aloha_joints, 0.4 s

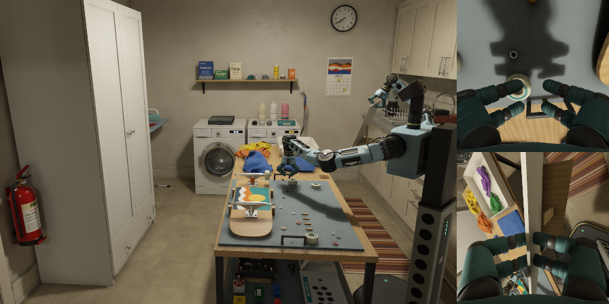R joints 118 67 -70 80 -85 111 -1, 483 -418 410, 42 13 -90, -86 -27 -44, 0, tips 19 -7 107, 19 5 107, -19 6 108, -19 -7 108. L joints 65 34 -48 60 58 -101 -126, 595 316 61, 0 1 -100, 78 62 1, 24, tips 19 20 109, 19 -20 109, -19 -20 109, -19 20 109. Torso joints 689. Base. Camera -633 1809 738, 74 -62 -26, -65 -76 -1
[1.143, 0.593, -0.842, 1.049, 1.011, -1.771, -2.205, 0.22, 0.019, 0.020, 0.109, 0.019, -0.020, 0.109, -0.019, -0.020, 0.109, -0.019, 0.020, 0.109, 2.057, 1.173, -1.220, 1.395, -1.488, 1.934, -0.009, 0.00, 0.019, -0.007, 0.107, 0.019, 0.005, 0.107, -0.019, 0.006, 0.108, -0.019, -0.007, 0.108, 0.689, 0.000, 0.000, 0.000]

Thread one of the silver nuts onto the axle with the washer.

[1.093, 0.621, -0.771, 1.089, 0.977, -1.798, -1.747, 0.22, 0.019, 0.021, 0.109, 0.019, -0.020, 0.109, -0.019, -0.020, 0.109, -0.019, 0.021, 0.109, 2.058, 1.173, -1.219, 1.396, -1.488, 1.933, -0.008, 0.00, 0.019, 0.002, 0.098, 0.019, -0.007, 0.097, -0.019, -0.008, 0.097, -0.019, 0.009, 0.090, 0.690, 0.000, 0.000, 0.000]
